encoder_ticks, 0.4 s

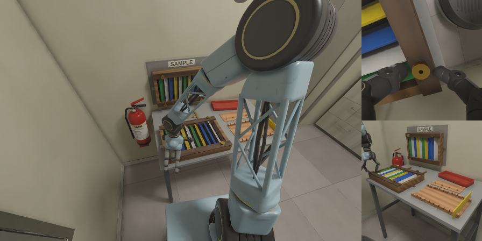R joints 13 19 39 136 -24 30 -118, 462 162 90, 1 0 -100, -96 29 0, 38, tips 0 -33 176, 30 115 166, 0 29 178, -30 115 166. Torso joints 488. Base. Camera 21 192 796, 71 -10 -70, -15 -99 0
2197,2266,2491,3598,1776,2394,705,38,0,-33,176,30,115,166,0,29,178,-30,115,166,488,0,0,2048

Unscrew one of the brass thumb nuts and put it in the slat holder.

2086,2244,2363,3596,1867,2381,1146,36,0,-31,176,30,122,160,0,29,178,-30,122,160,488,0,0,2048
